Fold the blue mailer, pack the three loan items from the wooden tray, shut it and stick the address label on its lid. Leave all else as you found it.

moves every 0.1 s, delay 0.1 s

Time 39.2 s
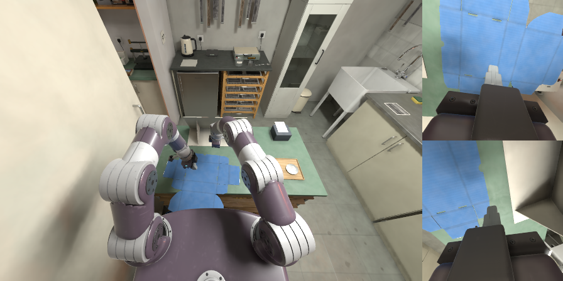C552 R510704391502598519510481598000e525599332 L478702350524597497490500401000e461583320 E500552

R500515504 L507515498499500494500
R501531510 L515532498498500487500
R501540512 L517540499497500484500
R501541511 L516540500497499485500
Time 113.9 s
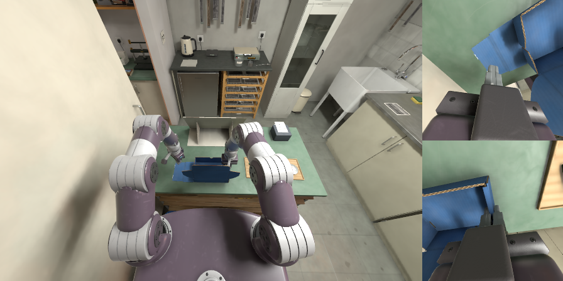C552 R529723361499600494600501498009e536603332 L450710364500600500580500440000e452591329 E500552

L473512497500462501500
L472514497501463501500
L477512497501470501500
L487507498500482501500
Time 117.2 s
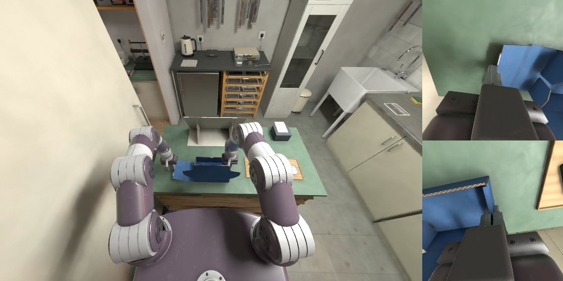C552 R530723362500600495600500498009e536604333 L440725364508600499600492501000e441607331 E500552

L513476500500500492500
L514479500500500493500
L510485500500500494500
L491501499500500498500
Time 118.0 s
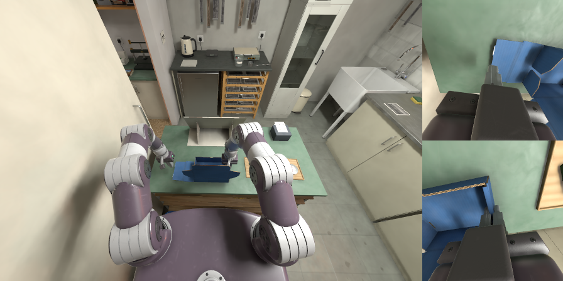C552 R530723362500600495600500498009e536603333 L437721364515599499599485501000e436605330 E500552

L501529499500500509500
L508517501499500506500
L512504503498500502500
L511495503498500494500
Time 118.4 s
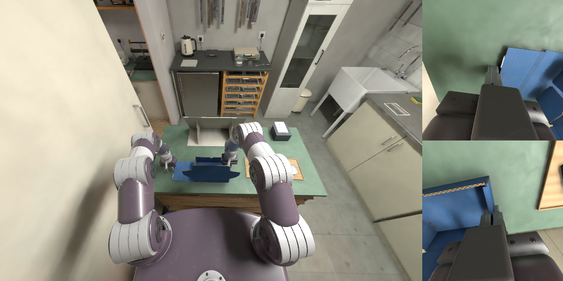C552 R529723361500600495600500498009e536603333 L436734364504600497600496501000e440615332 E500552

L506490501499500486500
L505485499500500482500
L505482499501500481500
L506480499501500481500
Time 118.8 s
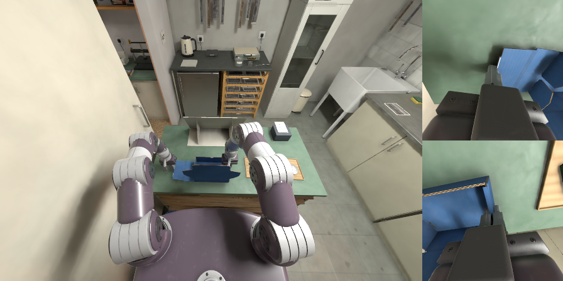C552 R530723361500600495600500498009e536603333 L439730365519598495598481501000e436615331 E500552

L507479500500500480500
L509479500500500480500
L511480500500500482500
L513480499500500485500
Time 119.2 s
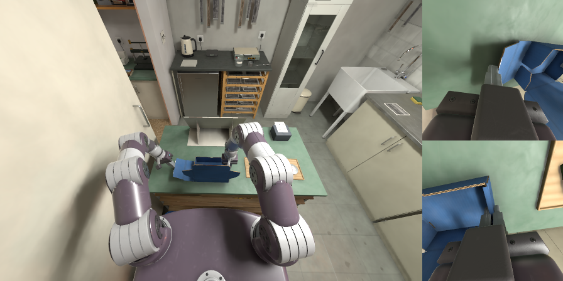C552 R530723362500600495600500498009e536604333 L442722365546589495589454500000e429614329 E500552

L515481500500499487514
L517483500500499492500
L519485499500500496540
L521486499500500500500
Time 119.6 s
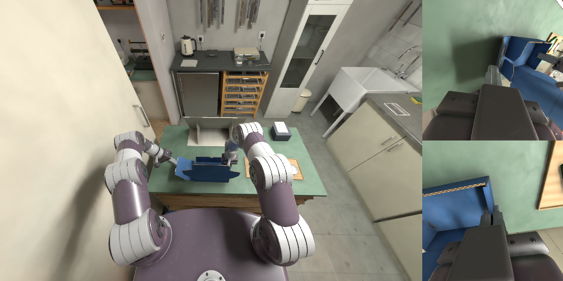C552 R530723362500600495600500498009e536604333 L447714365561579496579439501000e426612330 E500552

L522489499500500501540
L521492499500500502535
L519495499500500503500
L515496499500500503500
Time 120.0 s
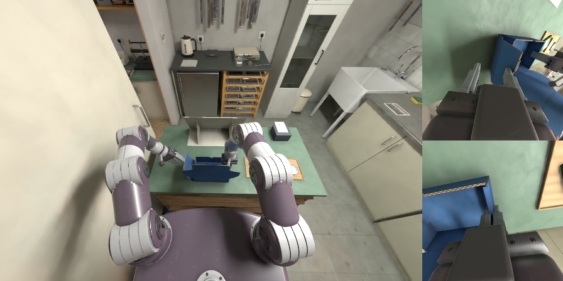C552 R530723362500600495600500498009e536604333 L455710365560580496580440500062e432606331 E500552

L511497499
L506498499499500501500
hold
hold
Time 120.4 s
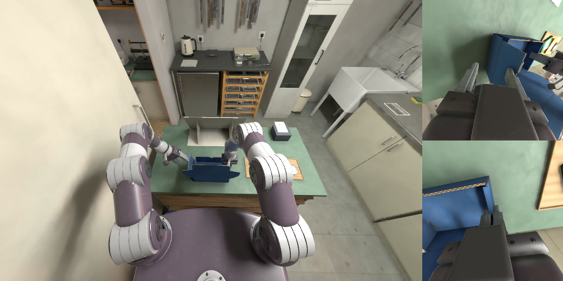C552 R530723362500600495600500498009e536604333 L460709365557582496582443501062e435603331 E500552

hold
L512499500500500500506
L522500500
L525504499
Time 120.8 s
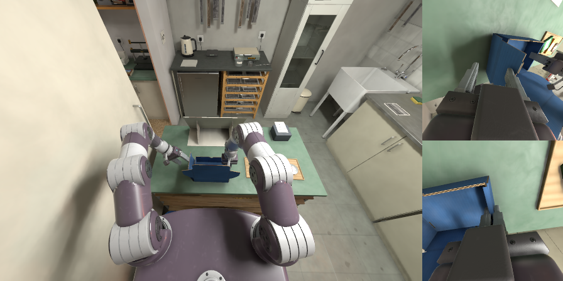C552 R530723362500600495600500498009e536604333 L462709365557582495582443501066e437603332 E500552

L523508499
L519512499501500499500
L516515499501500498500
L515515499500500500500
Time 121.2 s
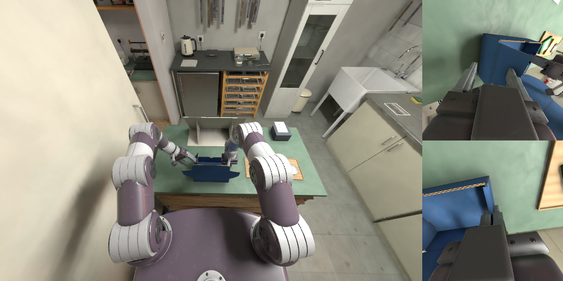C552 R529723362500600495600500498009e536604333 L471712365558582496582442501068e442605333 E500552

L516514499500500503490
L516512499500500509500
L516509499499500516486
L512509499499500519500
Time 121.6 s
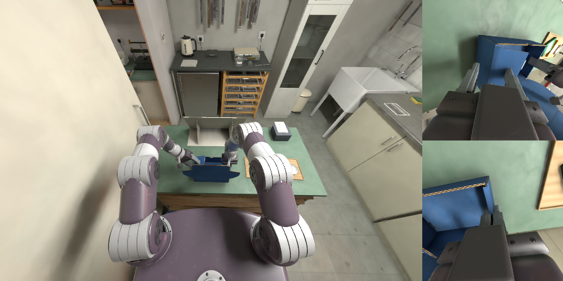C552 R530723362500600495600500498009e536604333 L477718365554584496584446501058e448608334 E500552

L506511499500500520497
L501514499500500520500
L500517499500500520500
L499518499500500519500
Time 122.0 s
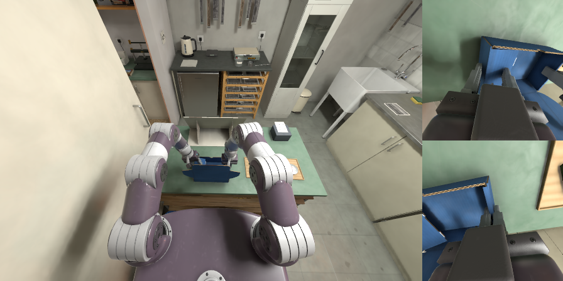C552 R529723362500600495600500498009e536604333 L479722365529596495596471501047e460606335 E500552

L497516499500500517495
L495515500500500512500
L494515499500500506482
L493509499500500501500
